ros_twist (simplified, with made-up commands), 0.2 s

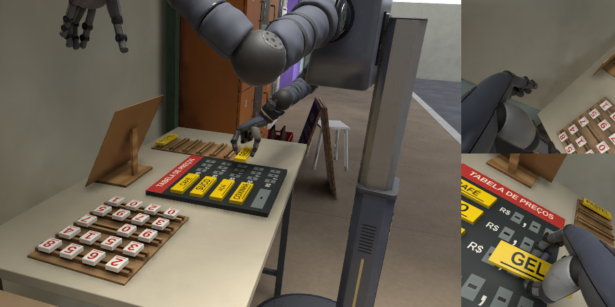R 331 6 929, -4 22 -97, 99 17 0, 33, tips 15 22 124, 24 70 126, 6 70 125, -10 42 56, -22 42 51. L 436 554 1291, 0 0 -100, -100 0 0, 96, tips 15 12 123, 21 -106 124, 4 -106 125, -13 -107 122, -28 -104 102. Base. Camera -164 1169 1344, 40 -86 -32, -89 -44 6

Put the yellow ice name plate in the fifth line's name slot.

right_twist: {linear: {x: -0.150, y: 0.196, z: -0.004}, angular: {x: 0.00, y: 0.00, z: 0.00}}
right_gripper: {position: 0.019}
right_thumb: {thumb_x: 0.000, thumb_y: 0.000, thumb_z: 0.000}
right_index: {index_x: 0.000, index_y: 0.000, index_z: 0.000}
right_middle: {middle_x: 0.000, middle_y: 0.000, middle_z: 0.000}
right_ring: {ring_x: 0.000, ring_y: 0.000, ring_z: 0.000}
right_little: {little_x: 0.000, little_y: 0.000, little_z: 0.000}
left_twist: {linear: {x: 0.000, y: 0.000, z: 0.000}, angular: {x: 0.00, y: 0.00, z: 0.00}}
left_gripper: {position: 0.096}
left_thumb: {thumb_x: 0.000, thumb_y: 0.000, thumb_z: 0.000}
left_index: {index_x: 0.000, index_y: 0.000, index_z: 0.000}
left_middle: {middle_x: 0.000, middle_y: 0.000, middle_z: 0.000}
left_ring: {ring_x: 0.000, ring_y: 0.000, ring_z: 0.000}
left_little: {little_x: 0.000, little_y: 0.000, little_z: 0.000}
cmd_vel: {linear: {x: 0.000, y: 0.000}, angular: {z: 0.00}}
